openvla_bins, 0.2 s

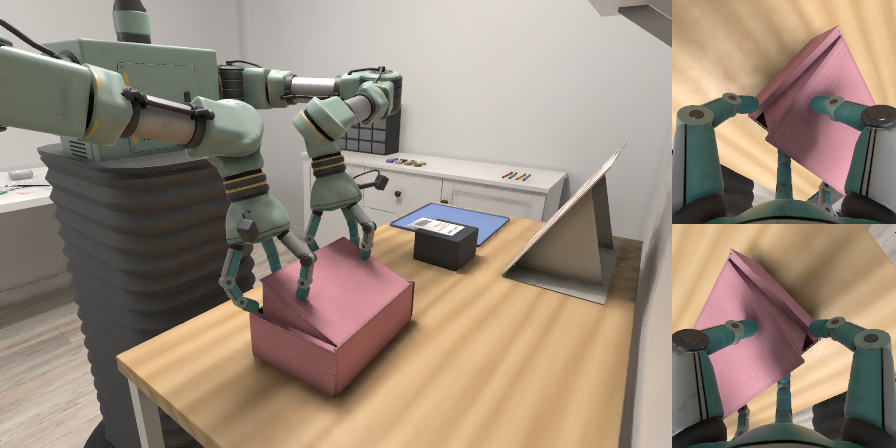R -85 105 580, 24 96 17, -88 14 46, 63, tips 0 -41 142, 34 19 141, -33 19 141. L 23 56 724, 22 96 15, 65 -3 -76, 64, tips 0 41 141, 34 -20 141, -34 -19 142. Base. Camera 396, 1 -94 -33

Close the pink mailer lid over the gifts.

124 125 131 142 129 137 118 128 125 131 129 130 129 125 130 131 122 126 129 130 117 141 118 128 129 130 129 127 130 126 126 130 128 128 128
